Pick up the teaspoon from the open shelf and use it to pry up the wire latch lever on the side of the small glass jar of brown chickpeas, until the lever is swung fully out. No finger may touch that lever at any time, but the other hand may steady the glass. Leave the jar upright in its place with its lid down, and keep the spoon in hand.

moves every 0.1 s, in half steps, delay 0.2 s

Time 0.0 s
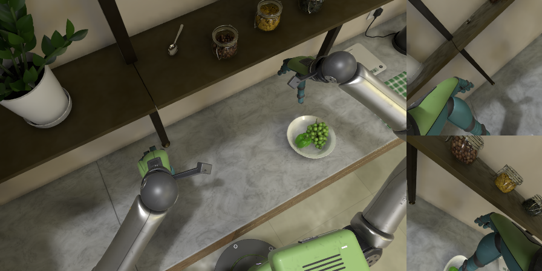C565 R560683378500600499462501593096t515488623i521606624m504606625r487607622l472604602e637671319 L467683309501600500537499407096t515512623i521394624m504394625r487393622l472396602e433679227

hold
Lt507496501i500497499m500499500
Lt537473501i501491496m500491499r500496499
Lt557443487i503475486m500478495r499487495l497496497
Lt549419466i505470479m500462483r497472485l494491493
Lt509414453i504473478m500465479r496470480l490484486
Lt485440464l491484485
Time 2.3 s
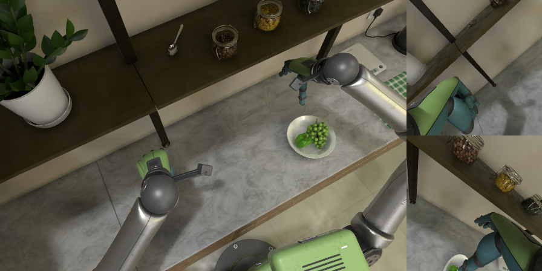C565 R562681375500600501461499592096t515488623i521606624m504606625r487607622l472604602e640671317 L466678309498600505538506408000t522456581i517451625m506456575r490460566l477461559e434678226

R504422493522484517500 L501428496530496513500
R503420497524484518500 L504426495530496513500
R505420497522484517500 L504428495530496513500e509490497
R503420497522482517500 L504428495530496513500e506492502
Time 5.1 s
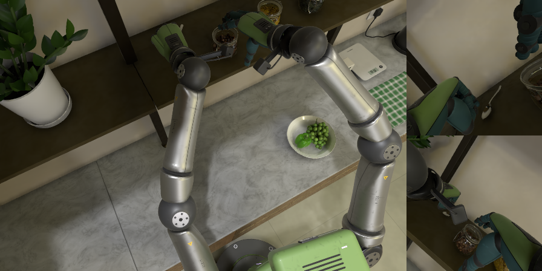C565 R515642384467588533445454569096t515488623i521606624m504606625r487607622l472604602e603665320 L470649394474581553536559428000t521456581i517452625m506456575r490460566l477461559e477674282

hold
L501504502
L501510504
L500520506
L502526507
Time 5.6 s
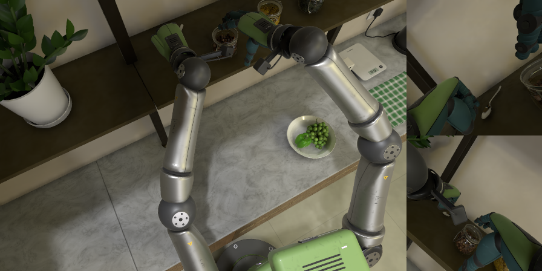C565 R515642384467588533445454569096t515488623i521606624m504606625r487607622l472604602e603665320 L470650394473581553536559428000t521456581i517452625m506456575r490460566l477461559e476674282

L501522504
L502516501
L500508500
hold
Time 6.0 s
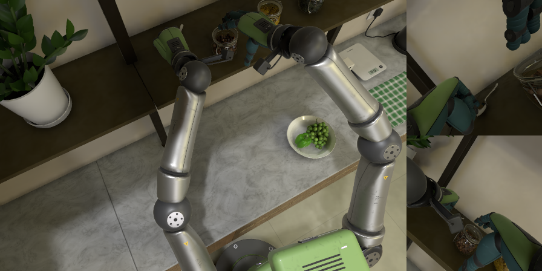C565 R515642384467588533445454569096t515488623i521606624m504606625r487607622l472604602e603665320 L470654395473581553536559428000t521456581i517452625m506456575r490460566l477461559e472676282

hold
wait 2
L500502500
L500506500
L500506500
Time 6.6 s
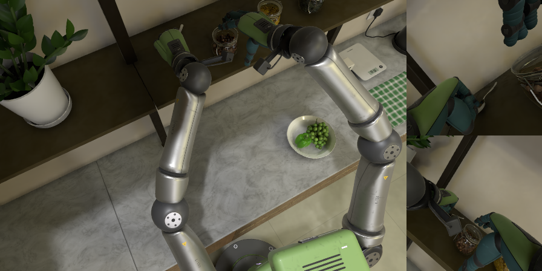C565 R515642384467588533445454569096t515488623i521606624m504606625r487607622l472604602e603665320 L470655395474581553536559428000t521456581i517452625m506456575r490460566l477461559e472676282

L500506500
L500506500
L500506500
L500506500
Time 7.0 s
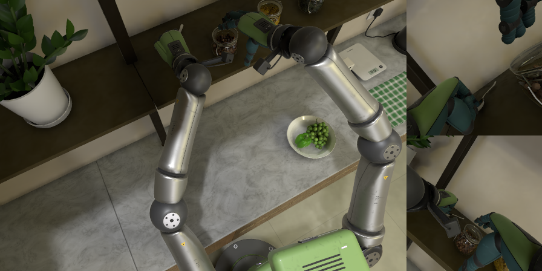C565 R515642384467588533445454569096t515488623i521606624m504606625r487607622l472604602e603665320 L470657395474581553536559428000t521456581i517452625m506456575r490460566l477461559e471676281

L500506500
L498504499
L498504499
L500506500
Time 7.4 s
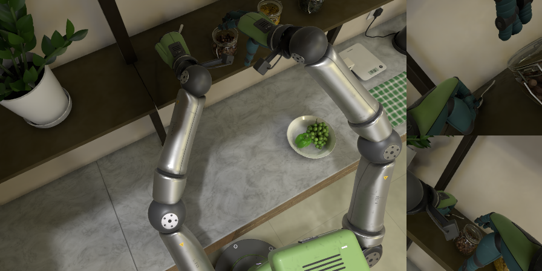C565 R515642384467588533445454569096t515488623i521606624m504606625r487607622l472604602e603665320 L470658395474581553536559428000t521456581i517452625m506456575r490460566l477461559e470677281

L502506501
L500506500
L500506500
L500500500i500501500
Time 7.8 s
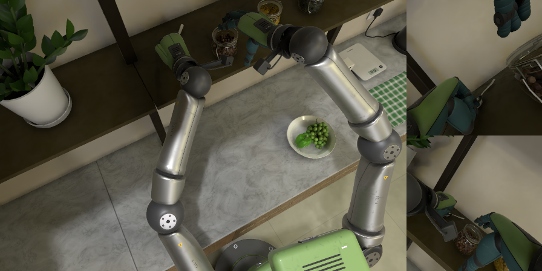C565 R515642384467588533445454569096t515488623i521606624m504606625r487607622l472604602e603665320 L470659395474581553536559428000t521456581i517451625m506456575r490460566l477461559e469677281

hold
Li500502499
hold
hold
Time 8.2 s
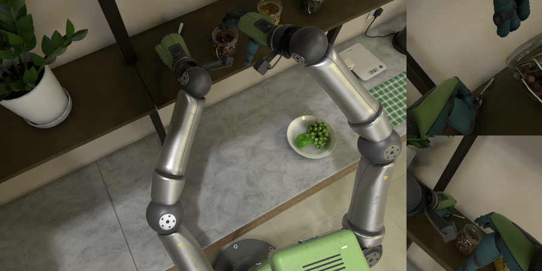C565 R515642384467588533445454569096t515488623i521606624m504606625r487607622l472604602e603665320 L470659395474581553536559428000t521456581i517452625m506456575r490460566l477461559e469677281

hold
L501498498i500499501
L500494494
L498496485i500498501
L496498472
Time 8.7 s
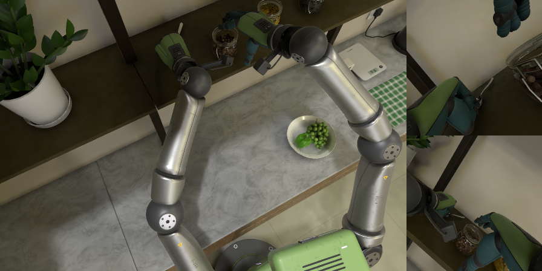C565 R515642384467588533445454569096t515488623i521606624m504606625r487607622l472604602e603665320 L470659395474581553536559428000t521456580i517453624m506456575r490460566l477461559e469677281

L493498460
L495498455
L495500453
L493500452
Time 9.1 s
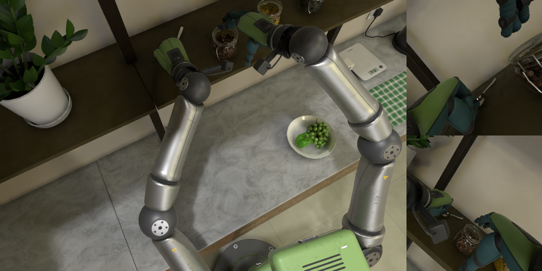C565 R515642384467588533445454569096t515488623i521606624m504606625r487607622l472604602e603665320 L469658388473581553536559428000t521456580i518452625m506456575r490460566l477461559e461676275

L493500452
L493500452e472494462
L493500452e474492461
L495500455
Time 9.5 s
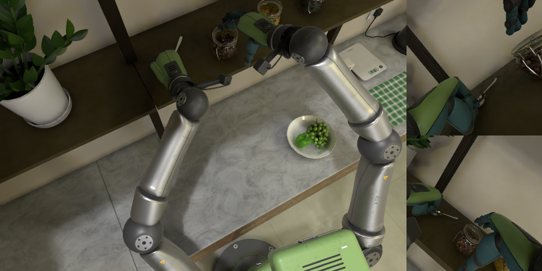C565 R515642384467588533445454569096t515488623i521606624m504606625r487607622l472604602e603665320 L468658377474581553536559428000t521456580i518452624m506456575r490460566l477461559e454675266

L495500461
L497500468
L499500477
L498500487
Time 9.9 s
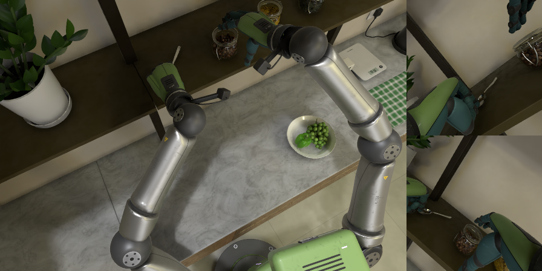C565 R515642384467588533445454569096t515488623i521606624m504606625r487607622l472604602e603665320 L467658368474581553536559428000t521456580i518452624m506456575r490460566l477461559e449675260

hold
hold
L500500500
hold
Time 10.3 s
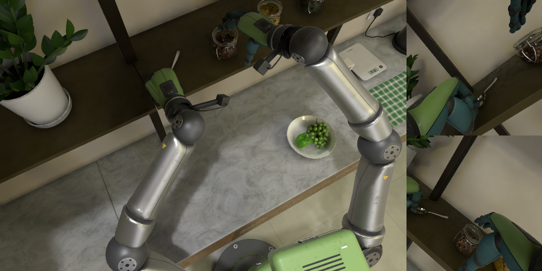C565 R515642384467588533445454569096t515488623i521606624m504606625r487607622l472604602e603665320 L467658365474581553536559428000t521456580i518452624m506456575r490460566l477461559e448675259

L500498500
L500492500
L502484501
L507476512496500499500
L516472530493500496500
